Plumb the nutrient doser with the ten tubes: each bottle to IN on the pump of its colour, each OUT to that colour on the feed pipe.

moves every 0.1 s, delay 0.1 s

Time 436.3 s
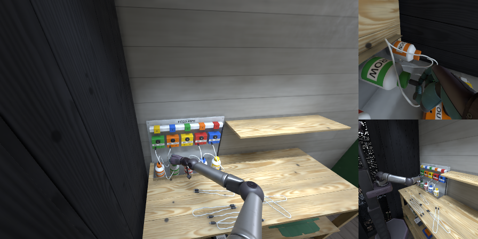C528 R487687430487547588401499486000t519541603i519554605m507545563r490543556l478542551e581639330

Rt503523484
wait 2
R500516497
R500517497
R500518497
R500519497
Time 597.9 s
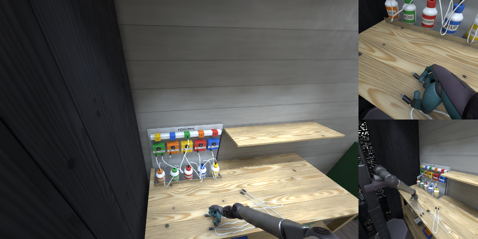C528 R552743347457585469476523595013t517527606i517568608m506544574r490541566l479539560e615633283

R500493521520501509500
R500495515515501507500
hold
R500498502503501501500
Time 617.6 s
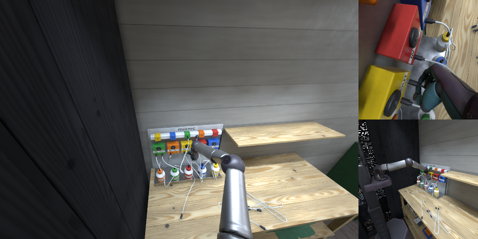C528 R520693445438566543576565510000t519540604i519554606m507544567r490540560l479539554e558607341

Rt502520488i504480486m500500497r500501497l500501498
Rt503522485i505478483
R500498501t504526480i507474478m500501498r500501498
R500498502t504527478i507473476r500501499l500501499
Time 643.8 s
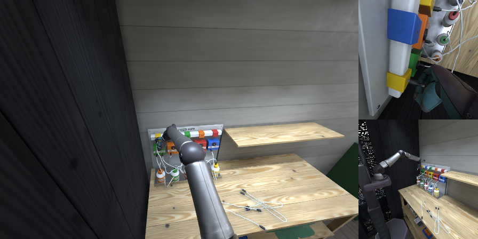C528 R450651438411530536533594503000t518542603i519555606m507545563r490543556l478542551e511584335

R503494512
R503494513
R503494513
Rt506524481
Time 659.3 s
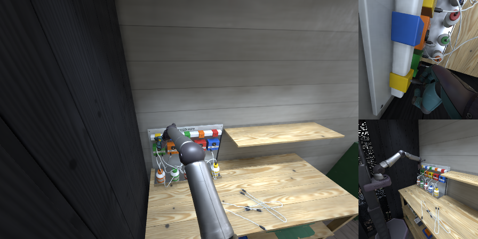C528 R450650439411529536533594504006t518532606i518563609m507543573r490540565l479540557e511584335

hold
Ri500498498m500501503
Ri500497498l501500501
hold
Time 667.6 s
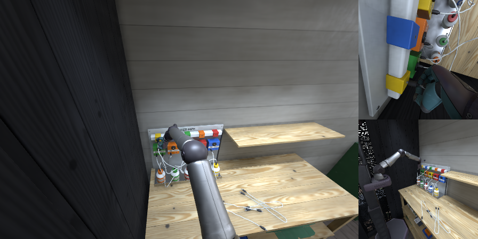C528 R453651436411529535533594504000t518539604i519552606m507544570r490540562l479539556e513581333

Rt504523484i506477483m500500497l500500498
Ri506477482m500500497r500500497l500501498
Rt504524483m500500497l500501498
Rm500500497r499501498
Rm500500497l500501499
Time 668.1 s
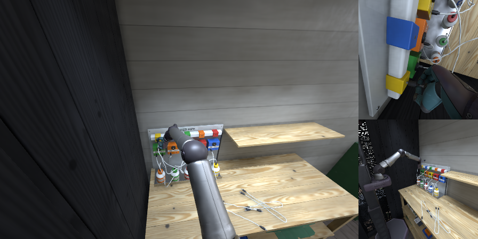C528 R453651436411529535533594504000t518539604i519552606m507545566r491540558l479540553e513581333

Rr500501499l500501499
Rr500501499
R502498500l500501499
hold
R501498500t503517489i504483488m500500502r500500501l500500501
Rt501504498i501497497m500499504r500499504l501499503
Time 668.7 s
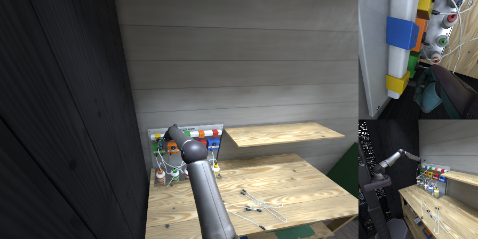C528 R453651436411529535533594504000t518540604i519552606m507545563r490542557l478542551e513581333

Rt500494502i499508501m500499509r500497506l501498507
Rt500492503i499510501m500499506r500499508
R502499500t500491503i498510501m499500507
Rt500495501i499507501m499500505r500501504l500499502
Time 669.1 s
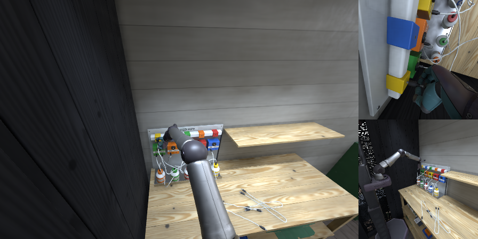C528 R453650436411529536533594504001t518535606i519559607m507543570r490540563l479540557e513581333

Rt500499500i500501501r500500501
Rt500501499i500498500m500500501l500500501
R502499498l500500501
R503499497
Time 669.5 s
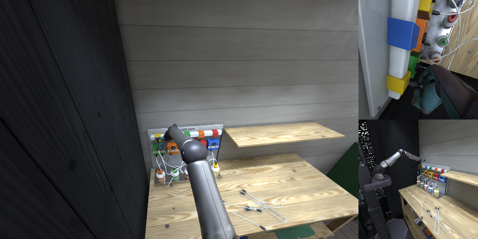C528 R453651436411529536533594504007t518531607i518563608m506543574r490540566l479539559e513581333

hold
R503498498
hold
hold
hold
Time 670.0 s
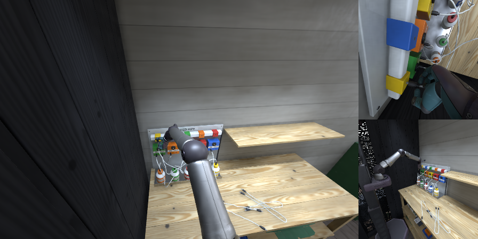C528 R454650436411529536533594504006t518532606i518563608m506543574r490540566l479539560e513580333

Rt500504500i501495500
hold
Ri501495500
Rt500502500i500495500
Rt500502500i500500499
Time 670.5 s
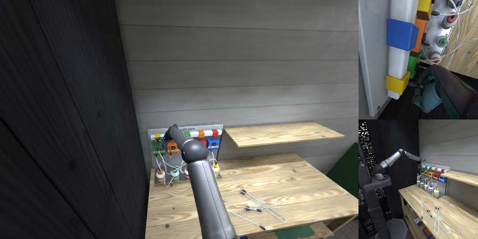C528 R454650436411529536533594504001t518535606i519558608m506543574r490540566l479539560e513580333

hold
Rt500499499i500497498r500500499
Rt501502498i501494498m500500497r500500497l500501498
Rt501504497i502491497l501500497
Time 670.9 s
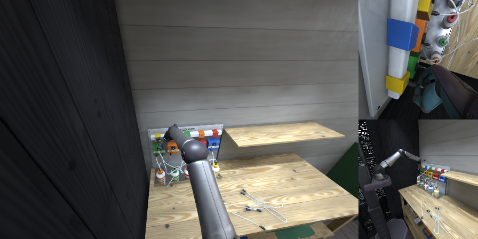C528 R454650436411529536533594504000t518536606i518558608m506543574r490540566l479539560e513580333

Ri501493497m500500497r500500497l501501497
Rt500507497i501492496m500500497r500500497l501501497
Rm500500497r500500497
Rm500500497r500500497l500500498
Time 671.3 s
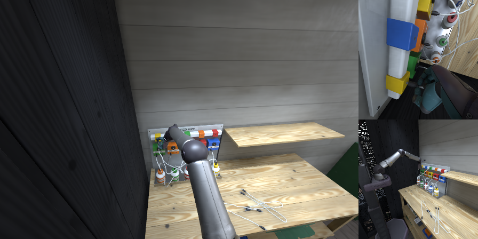C528 R454650436411529536533594504000t518535606i519556608m506543570r490540562l479540556e513580333

Ri502492496m500500497r500500497l500500498
Rt501504498i501495498m500500497l500500498
Rt501502499i501496499m500500497r500501498l500501498
Rt500503498i500495498m500501498
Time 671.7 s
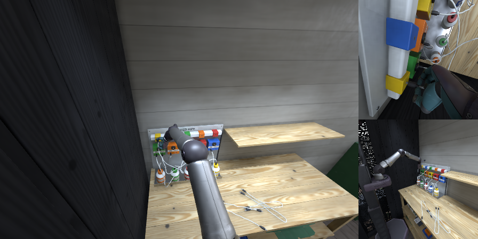C528 R454651436411529536533594504000t517536606i519555608m506543566r490540559l479540553e513580333

Rt500503499i500496498r499502499
Rm500501500
Rt500502499i500499499m500500502r500500501l501500502
Rt501498499i500504499m500499505r500499504l501499504
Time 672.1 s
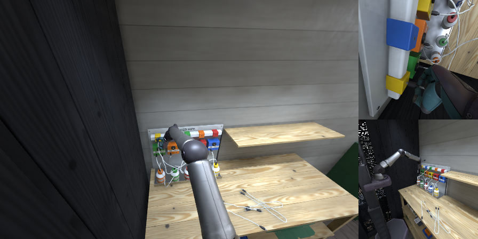C528 R454650436411529536533594504000t517536606i519554608m506544565r490542558l479541552e513580333

Rt500496500i499507499m500498506l501497504
Ri499507500m500500507r500498504l500498505
Ri499505500r500498503l500499504
Ri500502500m500501503r500499503
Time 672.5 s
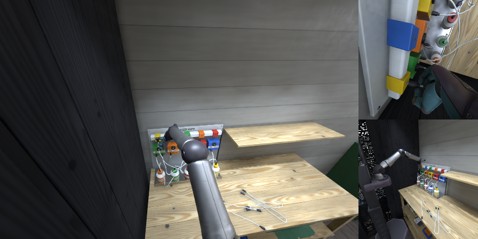C528 R454650436411529536533594504005t517532606i518561608m506543572r490540563l479539558e513580333

R503499498m500500502
R504499498
R504498498r500501501
Rr500501501
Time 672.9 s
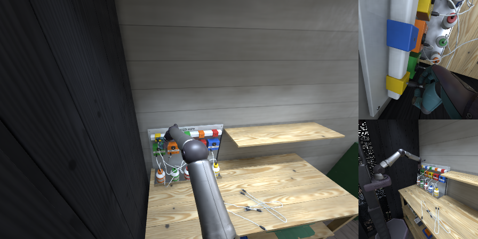C528 R454650436411529536533594504006t517532606i518563608m506543574r490539565l479539560e513580333

hold
hold
Rt500505500i500495500
hold
hold
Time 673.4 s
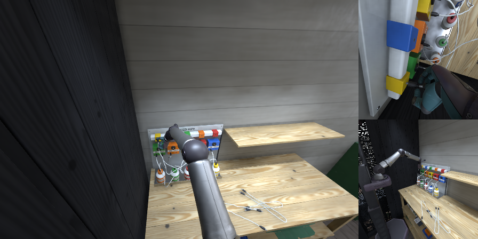C528 R454650436411529536533594504005t517532606i518562608m506543574r490540566l479539560e514580333

Ri500495500
Ri500500499
Rt500496500i500499500
Rt501502498i501495498m500500499r500500499l500500499
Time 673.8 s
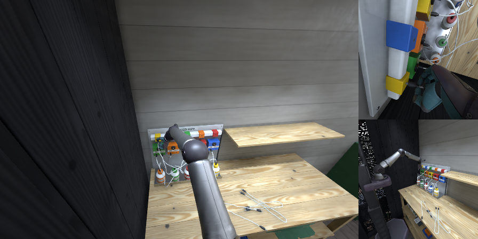C528 R454650436411529536533594504000t517537607i518557608m506543574r490540566l479539560e514580333

Rt501506496i501492496m500500497r500500497l500500497
Rt501510495i502489494l501500497
Rt501507497i502493496m500500497r500500497
Rt501503499i501496498m500500497r500500497l501501497
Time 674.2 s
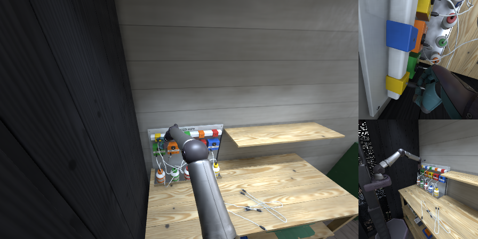C528 R454650436411529536533594504000t518537605i519555607m507543572r490540563l479539557e514580333

Ri501495498m500500497
Rt500505498i500493497m500500497r500500497
Rt500504498i500494498m500500497r500500497l500500498
Rm500500497l500500498
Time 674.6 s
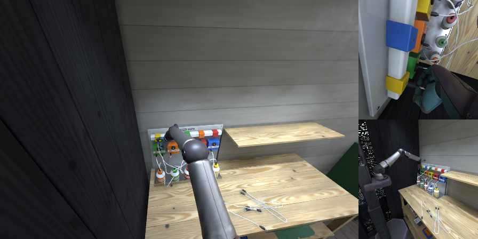C528 R454650436411529536533594504000t518537606i519555607m507543569r490540560l479540555e514580333

R501499499t501506497i502493497m500500497r500501498l500500498
Rt501508496i502492495m500500497r500501498l500501498
Rt501509495i502491494m500501498
Rt501511494i501489493m500501498r499501499
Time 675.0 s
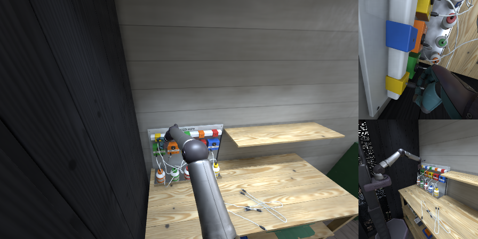C528 R455650436411529536533594504000t518537606i520555608m507543565r490541558l479540552e514580333

Rt501512494i501488493l500501499
Ri501488492m500501499
Rt501508495i500492494m500500502r500500501l500500501
Rt500500498i498500497m500499507r500499504l501499503
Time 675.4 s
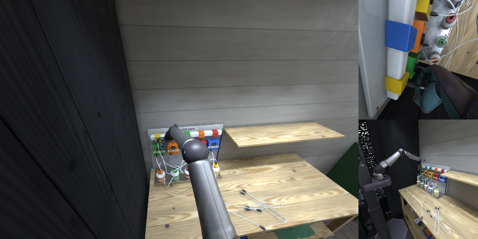C528 R455651436411529536533594504000t518537606i521555609m507544563r490541557l478541551e514580333

Rt500495501i497506499m500499507r500499508l501498507
Rt500494501i497507500m500500506l500499504
Ri498507501m500500506
Ri499503501m500499504r500500502l500500502
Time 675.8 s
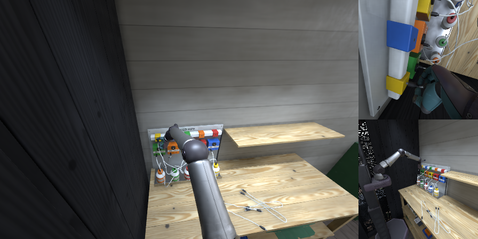C528 R454650436411529536533594504003t517534606i518560607m507544570r490540563l479540557e514580333

Rm500500502r500500502
Rm500500501
R500500498i500499500l500500501
R499500498l501500501
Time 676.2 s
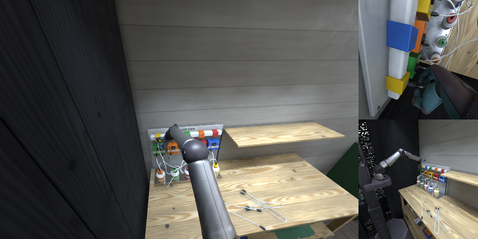C528 R454650436411529536533594504006t517532607i518563608m507543574r490540566l478539558e514580333

hold
hold
hold
Rt500505500i501495500
